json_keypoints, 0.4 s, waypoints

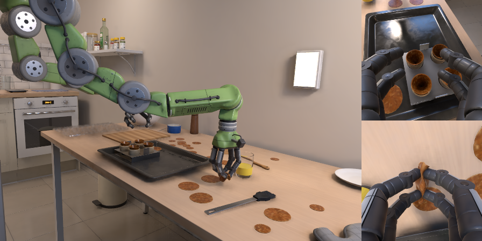R 530 -453 46, 0 0 -100, -96 28 0, 0, tips 19 -7 146, 18 9 146, -18 8 145, -18 -8 145. L 517 42 145, -23 -79 -56, -96 27 0, 52, tips 18 34 147, 18 -34 146, -18 -34 146, -18 34 146. Base. Camera -186 -1005 372, 67 73 -17, 74 -67 3
{"right": {"points": [529.2, -452.9, 166.5, 539.3, -455.4, 46.5, 520.1, -449.7, 46.4], "thumb": [18.6, -7.2, 146.0], "index": [18.4, 8.5, 145.5], "middle": [-18.4, 8.1, 145.4], "ring": [-18.4, -7.8, 145.5]}, "left": {"points": [544.1, 137.1, 212.7, 482.6, 51.6, 144.9, 551.4, 31.9, 145.0], "thumb": [18.3, 33.6, 146.5], "index": [18.4, -33.9, 146.4], "middle": [-18.4, -33.9, 146.4], "ring": [-18.4, 34.1, 146.4]}, "base": [0.0, 0.0, 0.000]}

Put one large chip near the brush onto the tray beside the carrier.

{"right": {"points": [537.7, -328.4, 189.8, 547.2, -330.6, 69.7, 528.1, -324.9, 69.8], "thumb": [18.6, 0.1, 142.6], "index": [18.4, -3.2, 140.5], "middle": [-18.4, -2.2, 140.7], "ring": [-18.4, 4.1, 140.6]}, "left": {"points": [543.5, 138.7, 212.6, 482.1, 53.0, 145.0, 550.9, 33.4, 145.1], "thumb": [18.3, 33.8, 146.5], "index": [18.4, -34.2, 146.5], "middle": [-18.4, -34.2, 146.4], "ring": [-18.4, 34.2, 146.4]}}
